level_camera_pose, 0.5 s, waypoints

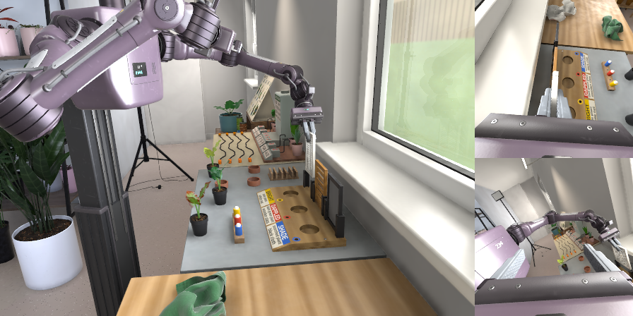R -53 -40 853, 7 7 99, 92 38 -9, 110. L 244 292 1134, 4 70 -71, -100 0 -5, 9. Base. Camera 522, -2 30 95, 100 5 0
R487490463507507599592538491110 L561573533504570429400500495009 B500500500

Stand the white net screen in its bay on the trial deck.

L561576533504573432400501495006
